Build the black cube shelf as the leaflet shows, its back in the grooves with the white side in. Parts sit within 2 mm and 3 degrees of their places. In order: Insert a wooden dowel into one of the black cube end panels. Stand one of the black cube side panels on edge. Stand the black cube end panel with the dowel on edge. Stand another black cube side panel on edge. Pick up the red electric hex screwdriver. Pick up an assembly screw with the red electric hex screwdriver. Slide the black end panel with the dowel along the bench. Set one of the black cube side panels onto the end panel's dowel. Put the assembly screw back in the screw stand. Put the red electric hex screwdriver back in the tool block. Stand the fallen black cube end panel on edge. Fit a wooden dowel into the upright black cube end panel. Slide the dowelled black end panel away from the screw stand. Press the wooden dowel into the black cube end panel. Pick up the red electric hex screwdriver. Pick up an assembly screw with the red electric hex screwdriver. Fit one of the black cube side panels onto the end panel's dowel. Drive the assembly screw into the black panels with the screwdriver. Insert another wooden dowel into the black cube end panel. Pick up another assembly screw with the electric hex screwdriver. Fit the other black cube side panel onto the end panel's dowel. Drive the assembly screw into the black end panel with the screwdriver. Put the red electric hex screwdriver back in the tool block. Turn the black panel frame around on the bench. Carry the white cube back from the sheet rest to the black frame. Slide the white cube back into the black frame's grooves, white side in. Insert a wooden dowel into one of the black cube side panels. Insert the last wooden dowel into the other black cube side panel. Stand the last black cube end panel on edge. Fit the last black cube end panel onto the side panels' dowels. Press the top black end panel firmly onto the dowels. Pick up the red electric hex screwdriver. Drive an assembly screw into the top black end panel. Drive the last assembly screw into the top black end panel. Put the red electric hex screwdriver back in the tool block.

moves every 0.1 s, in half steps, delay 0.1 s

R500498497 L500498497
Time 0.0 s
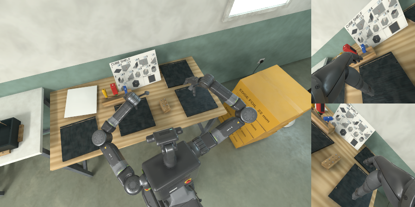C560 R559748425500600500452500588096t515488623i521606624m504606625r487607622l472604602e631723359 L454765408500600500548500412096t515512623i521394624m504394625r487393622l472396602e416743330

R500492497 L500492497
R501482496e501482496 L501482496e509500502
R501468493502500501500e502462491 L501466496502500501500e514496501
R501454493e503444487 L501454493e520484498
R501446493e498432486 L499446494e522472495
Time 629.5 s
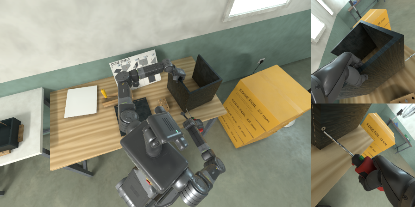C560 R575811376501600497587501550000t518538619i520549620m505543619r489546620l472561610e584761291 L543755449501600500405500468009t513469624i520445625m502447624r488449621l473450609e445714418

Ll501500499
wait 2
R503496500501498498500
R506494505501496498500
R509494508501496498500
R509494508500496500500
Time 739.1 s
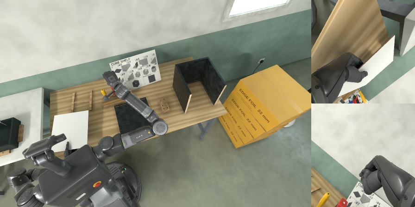C560 R413716425456570556456429555000t521544580i518548625m506543575r490540566l477539560e502737347 L334800339484476596520404480000t516459624i522446625m504449625r489452620l473450608e275787279

B496496500
B493493500
B490490501
B487486501
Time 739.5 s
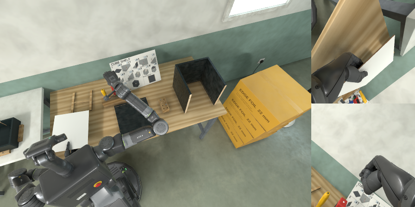C560 R415716425456570556456429555000t521544580i518548625m506543575r490540566l477539560e504737346 L335800339484476596520404480000t516459624i522446625m504449625r489452620l473450608e277787279

B484483501
B482480501
B479478502
B476475502
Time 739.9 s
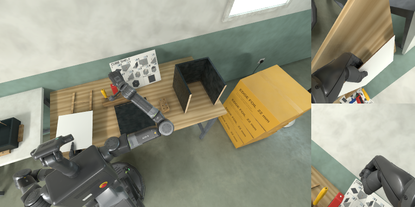C560 R424716424456570555456429555000t521544580i518548625m506543575r490540566l477539560e513737346 L344800338483476596520404480000t516459624i522446625m504449625r489452620l473450608e286787278

B473472502
B471469502
B469467502
B467464502
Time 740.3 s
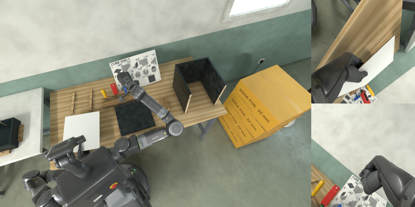C560 R438716423455570555456429555000t521544580i518548625m506543575r490540566l477539560e528737345 L359800337483476596520404480000t516459624i522446625m504449625r489452620l473450608e301787276

B464462502
B462459502
B460457503
B458455503
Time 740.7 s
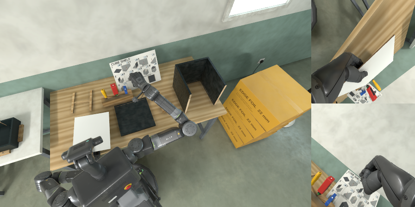C560 R458716421455570555455429554000t521544580i518548625m506543575r490540566l477539560e549737345 L380800335482476596521404480000t516459624i522446625m504449625r489452620l473450608e323787274

B455454503
Lt501456471m502518488r500502499 B454452503
B453450503
B452448503
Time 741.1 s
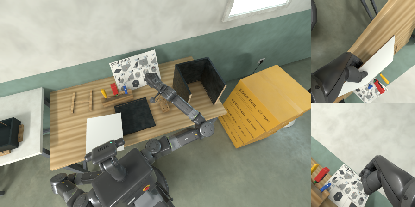C560 R483716420454570555455429554000t521544580i518548625m506543575r490540566l477539560e574737344 L406800333481476595521404480000t516459624i522446625m504449625r488452620l473450608e349787271

B450447503
B449445504
B448444504
B447444504
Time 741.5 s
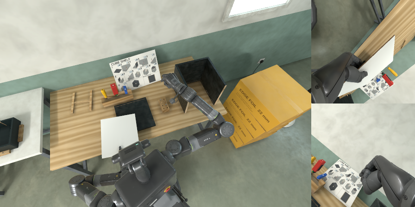C560 R508716419454570554454429554000t521544580i518548625m506543575r490540566l477539560e603737343 L431800331481476595521404480000t516459624i522446625m503449625r488452620l473450608e379787268

L500498500 B446444503
B446443503
B445441503
B445441504
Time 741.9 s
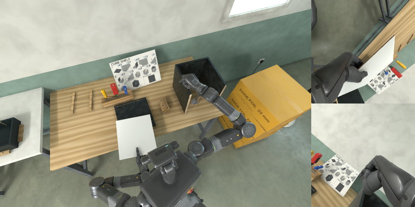C560 R542716417453570554454429553000t521544580i518548625m506543575r490540566l477539560e635737343 L467800328480476595521404481000t516459624i522446625m503449625r488452620l473450608e411787265

B445441504
B445442504
B445442504
B446442504
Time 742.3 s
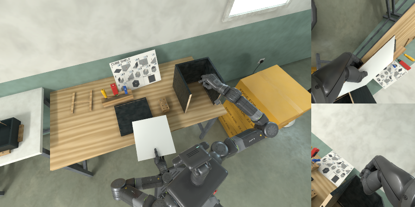C560 R570716416453570553453429553000t521544580i518548625m506543575r490540566l477539560e667737343 L495800327479476595521404481000t516459624i522446625m503449625r488452620l473450608e444787263

B447443503
B447443503
B447444503
B449446504
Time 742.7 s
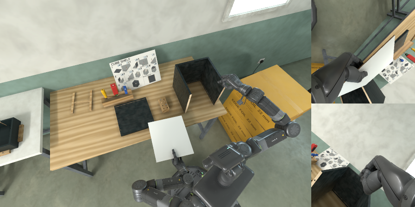C560 R605716415452570553453429552000t521544580i518548625m506543575r490540566l477539560e699737343 L531800325478476595522404481000t516459624i522446625m503449625r488452620l473450608e477787261

B449447504
B452448503
B453449503
B454451503
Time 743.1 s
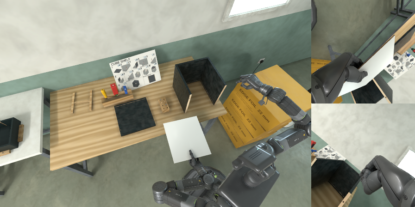C560 R631716415452570552452429552000t521544580i518548625m506543575r490540566l477539560e729737344 L558800324477476594522404481000t516459624i522446625m503449625r488452620l473450608e507787259

B455453503
B458455503
B460457503
B462460503
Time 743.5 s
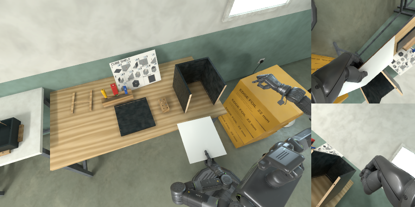C560 R660716415451570552452429551000t521544580i518548625m506543575r490540566l477539560e755737345 L588800323476476594522404481000t516459624i522446625m503449625r488452620l473450608e534787258

B463462502
B465463502
B468466502
B471469502
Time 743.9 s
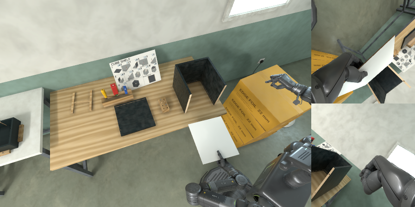C560 R679716415451570551451429551000t521544580i518548625m506543575r490540566l477539560e777737345 L607800323475476594522404482000t516459624i522446625m503449625r488452620l473450608e557787257

B473472502
B476474502
B479477501
B481480501
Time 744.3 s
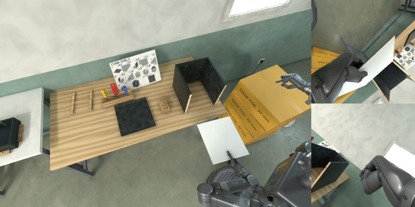C560 R695716415451570551451429551000t521544580i518548625m506543575r490540566l477539560e793737346 L624800323475476594522404482000t516459624i522446625m503449625r488452620l473450608e573787257

B484483501
B487486501
B490489501
B492492501
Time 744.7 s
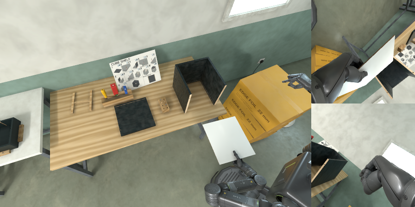C560 R707716415450570551451429550000t521544580i518548625m506543575r490540566l477539560e803737347 L636800323474476594522404482000t516459624i522446625m503449625r488452620l473450608e583787257

B495495500
hold
Lt501456471i497523488m502519488r500501500
hold
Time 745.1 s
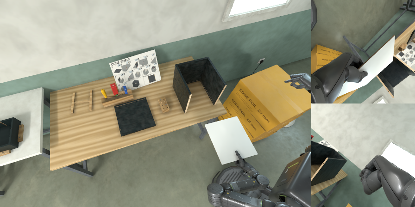C560 R710716415450570551451429550000t521544580i518548625m506543575r490540566l477539560e806737347 L639800323474476594522404482000t516459624i522446625m503449625r488452620l473450608e587787257

hold
hold
Lm501518488r500503499
hold
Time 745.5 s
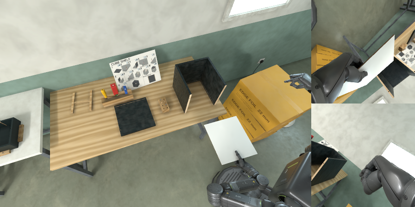C560 R710716415450570551451429550000t521544580i518548625m506543575r490540566l477539560e806737347 L639800323474476594522404482000t516459624i521446625m504449625r488451621l473450608e587787257

hold
L486504511
L472512529
L454520548
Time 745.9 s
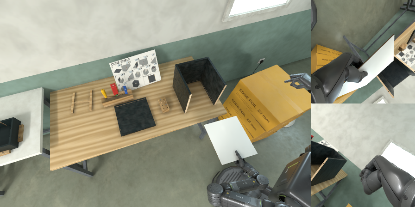C560 R710716415450570551451429550000t521544580i518548625m506543575r490540566l477539560e806737347 L639800323474476594522404482000t516459624i521446625m504449625r487452621l473450608e586787256

L445524559
L437526565
L437526565
L439526566
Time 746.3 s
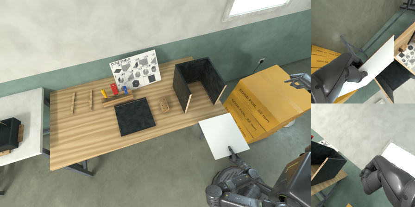C560 R710716415450570551451429550000t521544580i518548625m506543575r490540566l477539560e806737347 L630804332474476594522404482000t516459624i521446625m504449625r487452621l473450608e582781254

L441528563
L448524555e494482511
L458518543t500456471r501503499e497486510
L476508524502500501500
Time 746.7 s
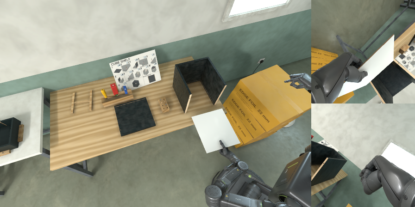C560 R710716415450570551451429550000t521544580i518548625m506543575r490540566l477539560e806737347 L617811346474476594522404482000t516459624i521446625m504449625r487452621l473450608e580778254

hold
hold
hold
hold
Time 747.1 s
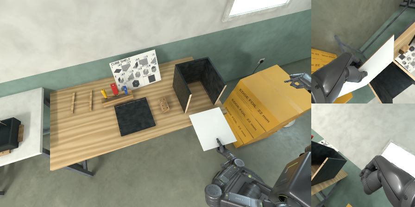C560 R710716415450570551451429550000t521544580i518548625m506543575r490540566l477539560e806737347 L614812350474476593523404482000t516459624i521446625m504449625r488452621l473450608e580777254

hold
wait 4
L498500506
L496504512500498500500
L493510518
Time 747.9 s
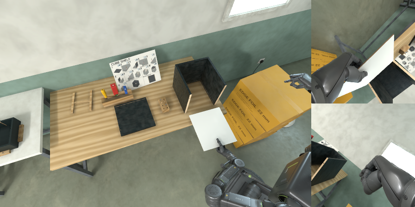C560 R710716415450570551451429550000t521544580i518548625m506543575r490540566l477539560e806737347 L614812349474476594523404482000t516459624i521446625m504449625r488452621l473450608e580777255

L492512522497498500500
L493514525497500500500r501504498
L491512527496500502500
L492512522
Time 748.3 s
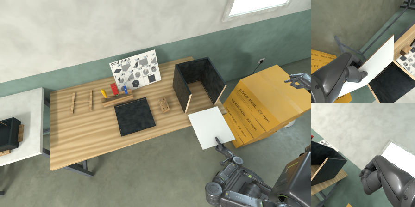C560 R710716415450570551451429550000t521544580i518548625m506543575r490540566l477539560e806737347 L613814353473478594523404484000t516459624i521446625m504449625r488452621l473450608e582777258

L493508518499500502500
L494506513
L495504509500498500500
L496500505500498500500
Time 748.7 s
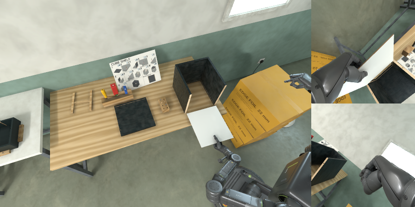C560 R710716416450570551451429550000t521544580i518548625m506543575r490540566l477539560e806737347 L612817358473480594524404486000t516459624i521446625m504449625r488452621l473450608e583777260

hold
hold
hold
hold
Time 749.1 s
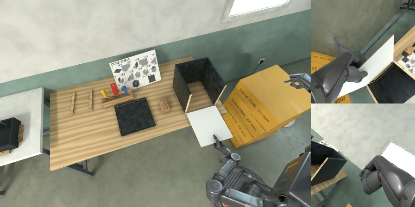C560 R710716416450570551451429550000t521544580i518548625m506543575r490540566l477539560e806737347 L611818359472481594524404487000t516459624i521446625m504449625r488452621l473450608e583777261

hold
hold
L500496497
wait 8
L496498502502502501500
L492500507502504501500
L491500505502504501500
hold
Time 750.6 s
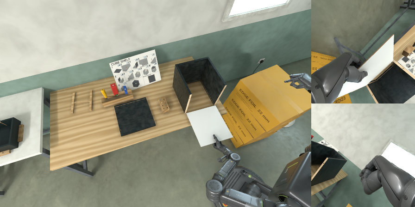C560 R710716415450570551451429550000t521544580i518548625m506543575r490540566l477539560e806737347 L611818359473481594524404487000t516459624i521446625m504449625r488452621l473450608e583777261

hold
hold
hold
Li498522489
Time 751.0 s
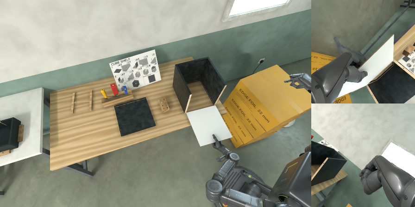C560 R710716415450570551451429550000t521544580i518548625m506543575r490540566l477539560e806737347 L610818360474481595524404487000t516459624i521446625m504449625r488452621l473450608e582777260

hold
hold
hold
hold
L498496499502500504500
